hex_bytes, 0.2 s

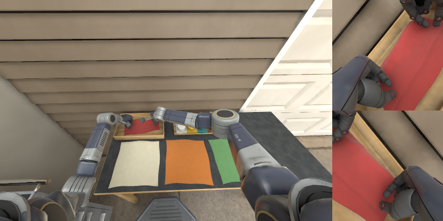R -81 645 496, 0 100 0, -37 0 93, 1, tips 15 35 125, 16 58 126, 6 44 74, -10 40 66, -22 39 59. L -256 647 469, 0 100 0, -32 0 -95, 0, tips 15 -36 125, 16 -59 125, 6 -44 75, -10 -41 66, -21 -39 59. Base. Camera 673, 0 72 70, 100 0 0

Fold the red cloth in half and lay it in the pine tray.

7E286A822800800800FD88008008008008008008008008008008008008008008007D57AD812800800800FEF800800800800800800800800800800800800800800800800800800
